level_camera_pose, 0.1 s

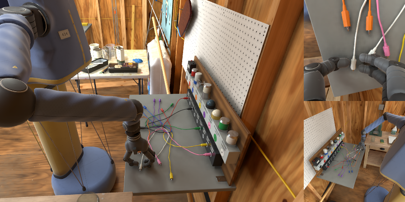R -44 824 669, 15 99 -6, 99 -15 -7, 22, tips 0 -23 158, 15 21 160, -15 21 160. Base. Camera 837, 1 54 84, 100 -1 0
R489706417515599494599485493022t500500500i500500500m500500500 B500500500

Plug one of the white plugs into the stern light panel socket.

R489708417515599494599484493021t500501500
